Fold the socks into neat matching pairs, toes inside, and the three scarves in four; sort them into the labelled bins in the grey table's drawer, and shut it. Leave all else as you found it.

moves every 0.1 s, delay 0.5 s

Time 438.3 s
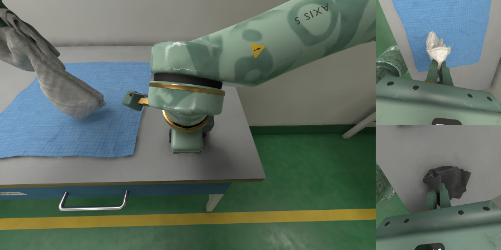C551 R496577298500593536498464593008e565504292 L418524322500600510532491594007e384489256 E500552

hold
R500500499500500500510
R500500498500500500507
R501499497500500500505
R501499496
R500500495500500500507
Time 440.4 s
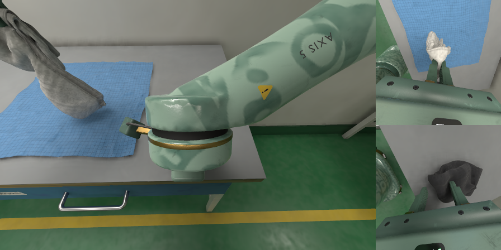C551 R496579290499593538498462593052e562504292 L418524322500600510532491594007e384489256 E500552

R501477497500501500500
R502479498499504501500
R506480500498507502500
R512481501497510503500
R520481502497511504500
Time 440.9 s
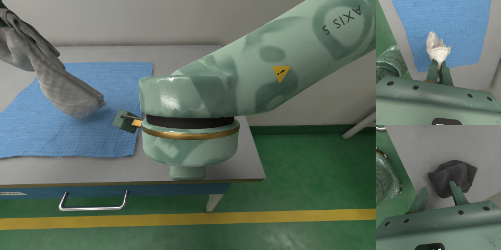C551 R496572288499593538498462593052e563499290 L418524322500600510532491594007e384489256 E500552

R526482504497511504500
R532483505497512504500
R536484505497513504500
R539485505497513503500
R540486505497513503500
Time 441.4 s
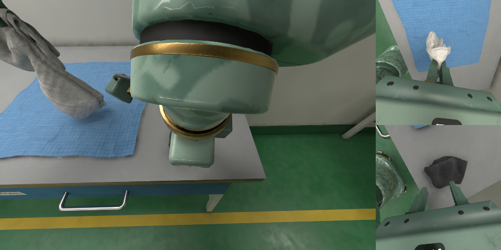C551 R500560289500594535511466593052e572496286 L418524322500600510532491594007e384489256 E500552

R540488505497513504500
R539489505497513504500
R538491505497513503500
R536492504498514502500
R536492504499514502500
